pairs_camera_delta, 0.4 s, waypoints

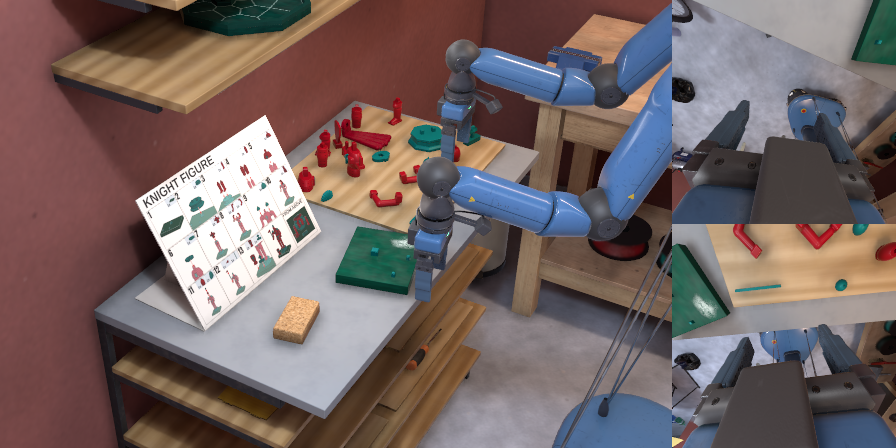R 273 -176 2236, 0 82 57, 43 -51 74, 94. L 179 103 1846, 0 82 57, 35 -53 77, 94. Base. Camera 2170, 1 -82 -57

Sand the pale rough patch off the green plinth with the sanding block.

R: position x=+0 y=+0 z=+0 | L: position x=-13 y=+38 z=-10 rotation rx=+0.3 ry=-20.9 rz=-14.1 grip=-3
